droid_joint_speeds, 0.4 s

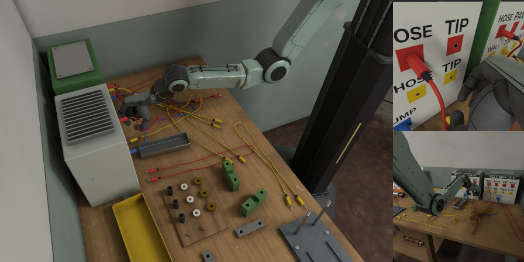R joints -9 22 79 -17 -60 63, 774 84 70, 30 32 -90, 73 -68 0, 8, tips 22 37 128, 24 76 131, 8 53 89, -13 49 79. Torso joints 730. Base. Camera 647 813 827, -10 -66 -74, -99 15 -1

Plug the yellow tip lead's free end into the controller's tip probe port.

[-0.01, 0.01, -0.38, -0.09, 0.34, 0.17, 0.93, 0.000, 0.000, 0.003, 0.000, 0.000, 0.000, 0.000, 0.000, 0.000, 0.000, 0.000, 0.000, 0.000, 0.000, 0.000, 0.000]
